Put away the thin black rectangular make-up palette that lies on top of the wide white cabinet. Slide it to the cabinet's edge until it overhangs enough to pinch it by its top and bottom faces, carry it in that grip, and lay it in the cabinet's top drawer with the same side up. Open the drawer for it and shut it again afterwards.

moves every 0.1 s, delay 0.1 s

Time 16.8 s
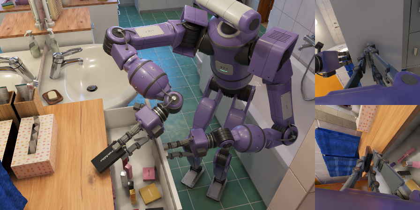C541 R464676403429538440527593527017e452625497 L505712427403504478504600501010e642729468

R504491514509487492500
R504491513509487492500
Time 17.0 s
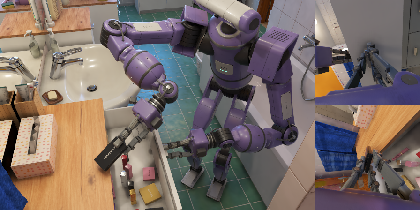C541 R465674406438546436529589536017e449621505 L505712427403504478504600501010e642729468

R503492513510486492500
R503494513509486492500
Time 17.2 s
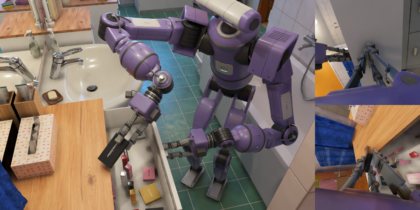C541 R466672409448555434530584546017e446618514 L505712427403504478504600501010e642729468

R504497514509486493500e494488533
R504501514508485495500e495490532
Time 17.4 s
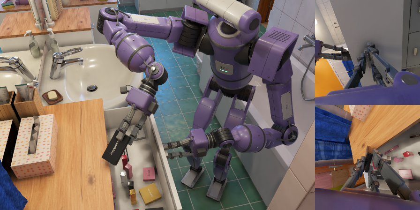C541 R466672412456560433530580552017e445617518 L505712427403504478504600501010e642729468

R504504515507485495500
R504509517506484496500
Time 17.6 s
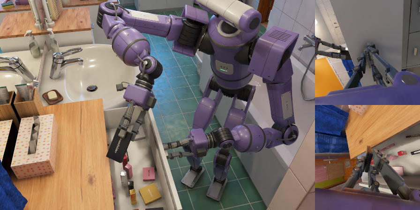C541 R467672415466566433526575561017e444614525 L505712427403504478504600501010e642728468

R505511518505483497500
R505515519504483497500
